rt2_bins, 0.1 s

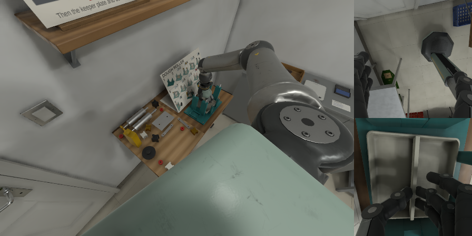R 494 -565 48, -8 -11 -99, -93 -34 12, 1, tips 0 -9 144, 23 29 147, 0 9 147, -23 7 147. L 294 468 577, 0 -2 -100, 0 -100 2, 126, tips 0 76 145, 23 -74 147, 0 -74 147, -23 -74 147. Base. Head -36 56. Camera 111 -42 767, 45 -33 -83, -59 -81 0

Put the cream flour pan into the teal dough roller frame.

0 128 129 127 128 128 130 255 128 128 128 128 128 128 128 128 128 128 128 128 128 128 128 128 128 128 0 128 128 128 128 128 128 128 128 128 128 128 128 128 128 128 128 128
